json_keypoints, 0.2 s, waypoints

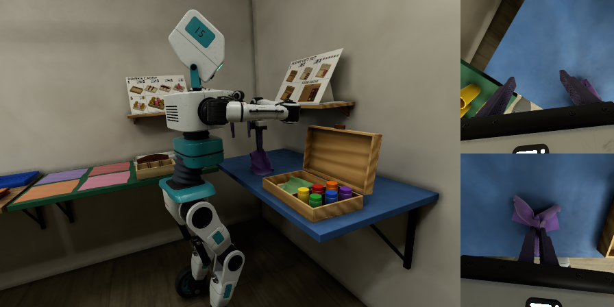R 402 -31 930, 0 0 -100, -28 -96 0, 10. L 446 219 977, 0 0 -100, 60 -80 0, 100. Base. Camera -398 -1081 1234, 49 84 -23, 85 -51 -8
{"right": {"points": [402.2, -31.1, 1049.9, 406.0, -16.7, 929.9, 397.6, -45.1, 929.9]}, "left": {"points": [446.0, 219.4, 1097.2, 481.6, 171.5, 977.2, 410.2, 267.3, 977.2]}, "base": [0.0, 0.0, 0.000]}

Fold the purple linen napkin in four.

{"right": {"points": [402.4, -30.5, 1088.4, 405.6, -18.2, 968.3, 398.2, -43.1, 968.4]}, "left": {"points": [446.0, 219.4, 1097.2, 481.6, 171.4, 977.2, 410.2, 267.2, 977.2]}, "base": [0.1, -0.1, 0.000]}
